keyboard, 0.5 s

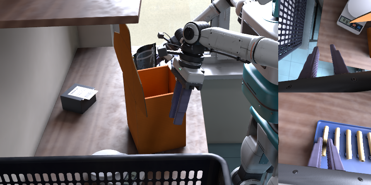R -28 1021 1806, -71 71 2, 3 0 100, 13. L 63 713 973, -25 96 -15, -25 9 96, 30. Base. Camera 1045, -3 54 84, 100 6 0

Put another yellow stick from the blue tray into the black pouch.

R> a2 r30 w2 i1 l1 x1
